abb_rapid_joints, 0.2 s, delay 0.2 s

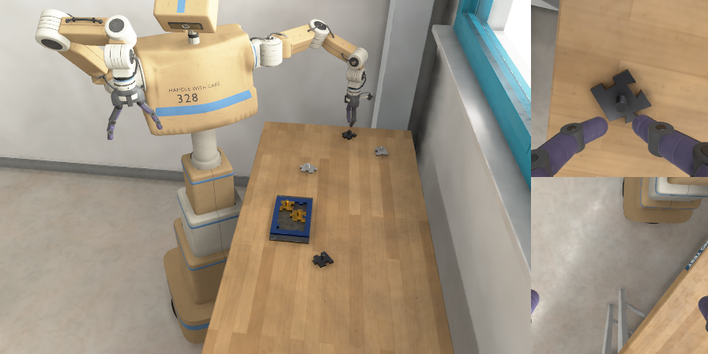R joints -25 146 60 113 -82 52 68, 304 -273 436, 0 0 -100, 0 100 0, 126, tips 0 -74 146, 0 74 147. L joints 93 122 -117 83 -65 2 -144, 11 681 76, 0 0 -100, 96 -27 0, 19, tips 0 18 145, 0 -17 146. Torso joints 630. Base. Camera 1557 -345 1186, -73 29 -62, 37 93 -1
T_ROB_R: MoveAbsJ [-24.7,146.3,60.1,112.5,-82.4,51.6,67.8], vmax, fine, tool0;
T_ROB_R: g_MoveTo 126.1;
T_ROB_R: Set_thumb [0.0,-74.4,146.1];
T_ROB_R: Set_index [0.0,73.6,146.7];
T_ROB_L: MoveAbsJ [92.9,121.9,-116.8,82.6,-65.4,1.6,-144.3], vmax, fine, tool0;
T_ROB_L: g_MoveTo 19.0;
T_ROB_L: Set_thumb [0.0,18.4,145.3];
T_ROB_L: Set_index [0.0,-17.2,145.5];
Set_torso [629.7];
Set_base [0.0,0.0,0.0];

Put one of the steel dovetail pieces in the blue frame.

T_ROB_L: MoveAbsJ [98.6,118.7,-129.9,77.7,-57.4,2.6,-144.5], vmax, fine, tool0;
T_ROB_L: g_MoveTo 15.3;
T_ROB_L: Set_thumb [0.0,19.0,146.3];
T_ROB_L: Set_index [0.0,-18.1,146.3];
Set_base [0.1,-0.2,0.0];
